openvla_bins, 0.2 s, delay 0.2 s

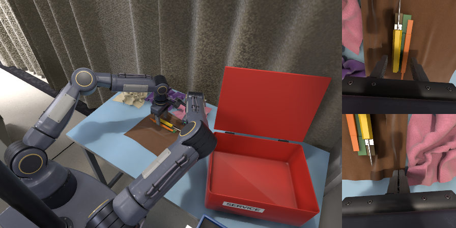R 97 57 1112, -2 53 85, 53 -72 45, 1. L -47 27 1123, 0 69 72, -58 58 -56, 49. Base. Camera 868, 0 -70 -72

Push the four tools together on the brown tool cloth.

128 128 128 128 128 128 0 128 133 133 128 128 128 107 128 128 128
